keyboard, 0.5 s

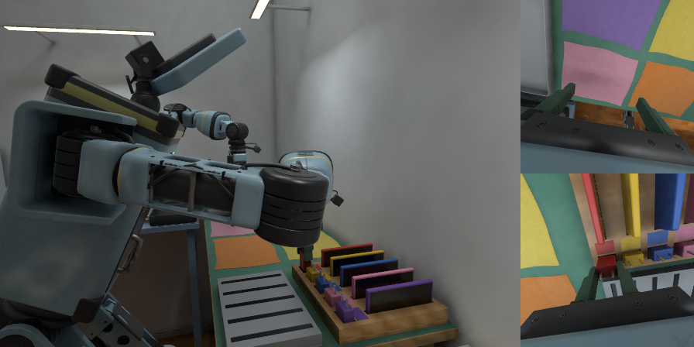R 102 300 697, 0 100 1, 25 1 -97, 34. L -91 193 1152, 0 100 0, 20 0 -98, 110. Base. Camera 1176, 0 13 99, 100 3 0

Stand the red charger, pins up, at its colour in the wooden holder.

R> f21 x3
